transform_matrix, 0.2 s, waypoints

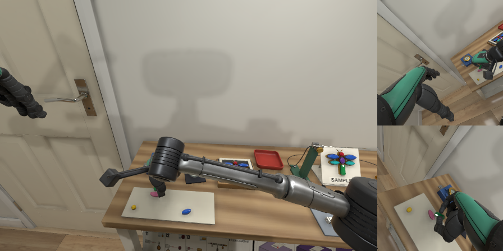R 497 118 31, 1 -1 -100, 91 40 0, 1, tips 17 34 106, 19 57 108, 6 44 66, -10 40 59, -21 40 54. L 380 300 297, 0 0 -100, -100 0 0, 96, tips 15 12 123, 21 -106 124, 4 -106 125, -13 -107 122, -28 -104 102. Base. Camera 182 7 434, 85 7 -52, 7 -100 -1
right matrix: -0.404 0.915 0.009 0.497 0.914 0.404 -0.010 0.118 -0.013 0.004 -1.000 0.031; gripper: 0.001; thumb: 0.017 0.034 0.106; index: 0.019 0.057 0.108; middle: 0.006 0.044 0.066; ring: -0.010 0.040 0.059; little: -0.021 0.040 0.054
left matrix: 0.000 -1.000 0.000 0.380 -1.000 0.000 -0.002 0.300 0.002 0.000 -1.000 0.297; gripper: 0.096; thumb: 0.015 0.012 0.123; index: 0.021 -0.106 0.124; middle: 0.004 -0.106 0.125; ring: -0.013 -0.107 0.122; little: -0.028 -0.104 0.102
base: 0.000 0.000 0.000

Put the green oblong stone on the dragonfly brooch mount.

right matrix: -0.621 0.784 0.001 0.512 0.784 0.621 -0.001 0.067 -0.001 0.000 -1.000 0.038; gripper: 0.000; thumb: 0.018 0.038 0.104; index: 0.019 0.053 0.106; middle: 0.006 0.044 0.065; ring: -0.010 0.041 0.058; little: -0.021 0.040 0.052
left matrix: 0.001 -1.000 -0.001 0.380 -1.000 -0.001 -0.001 0.300 0.001 0.001 -1.000 0.297
